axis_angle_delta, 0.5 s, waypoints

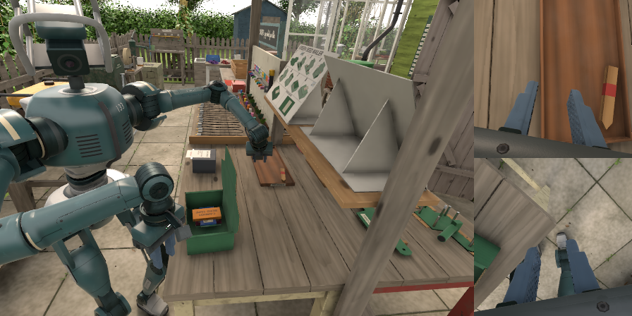R 475 -148 162, 0 0 -100, 1 -100 0, 30. L 422 511 99, -15 53 -83, 92 39 9, 34. Base. Camera 798 -425 648, -41 78 -48, 87 49 5

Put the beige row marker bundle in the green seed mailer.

right position: 0.0 0.0 0.0
left position: 7.0 5.1 -5.5; rotation: 0.66 -0.68 0.33 1.0
base: 0.0 0.0 0.0
